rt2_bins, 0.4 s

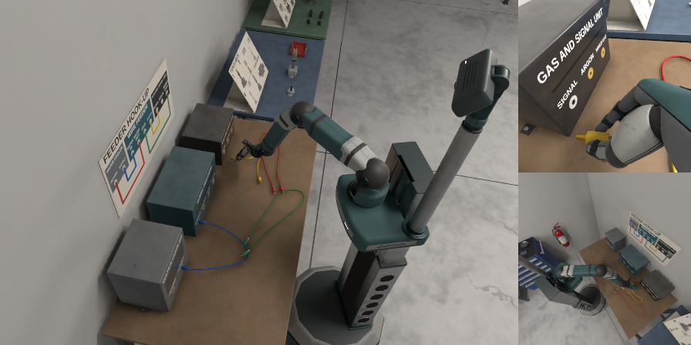R 473 -529 934, 71 -2 -70, -30 -91 -28, 5, tips 16 32 124, 16 58 125, 7 45 63. Base. Camera 632 884 2438, -13 -65 -75, -99 15 4

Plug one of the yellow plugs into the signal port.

0 129 87 112 168 133 94 255 129 136 123 130 120 123 128 128 128 128 128 128
